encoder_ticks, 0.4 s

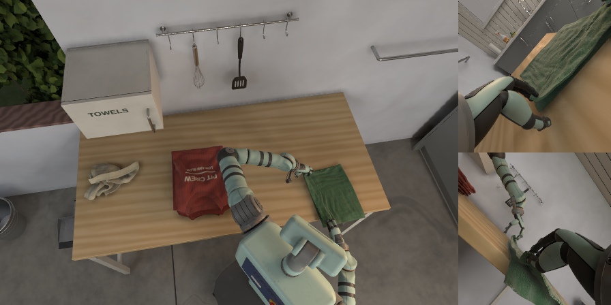R joints 10 21 -38 95 -70 23 76, 400 29 833, 39 68 -62, 31 54 79, 0, tips 14 37 102, 17 48 105, 2 44 103. L joints 30 69 -48 104 63 -36 27, 480 283 837, 9 -5 -99, -87 49 -11, 46, tips 13 -10 105, 18 -68 106, 3 -69 105. Torso joints 281. Base. Camera -224 11 2335, 29 36 -89, 78 -62 0
2164,2284,1612,3133,1256,2308,2917,0,14,37,102,17,48,105,2,44,103,2394,2829,1497,3233,2760,1635,2360,46,13,-10,105,18,-68,106,3,-69,105,281,0,0,2048

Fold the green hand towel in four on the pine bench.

2140,2242,1650,3092,1280,2374,2814,0,18,66,84,16,24,92,4,38,99,2392,2820,1491,3214,2760,1650,2341,46,13,-10,105,18,-68,106,4,-69,105,281,0,0,2048
